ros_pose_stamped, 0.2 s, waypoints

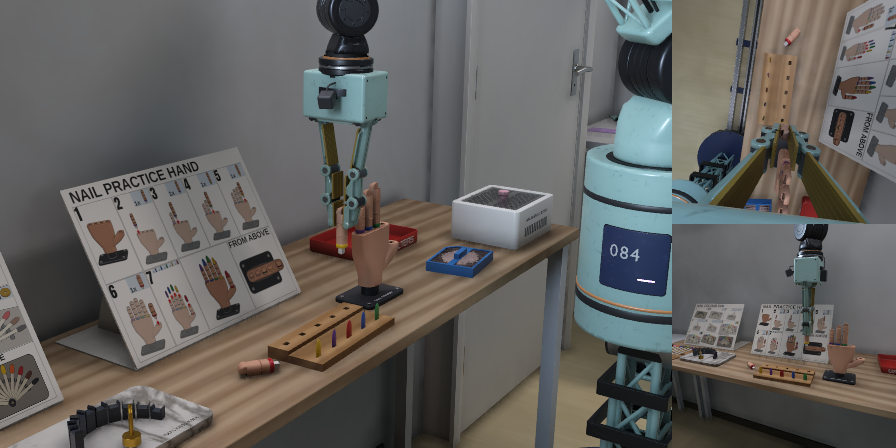R 522 -381 195, 2 0 -100, 5 -100 0, 16. Camera 1794 505 623, -78 -55 -28, -58 82 0
pose: {position: {x: 0.5218, y: -0.3807, z: 0.1952}, orientation: {x: 1.000, y: 0.026, z: 0.008, w: 0.002}}
gripper: {position: 0.0160}

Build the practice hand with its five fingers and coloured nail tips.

pose: {position: {x: 0.4916, y: -0.3849, z: 0.2422}, orientation: {x: 1.000, y: 0.023, z: 0.001, w: 0.001}}
gripper: {position: 0.0001}
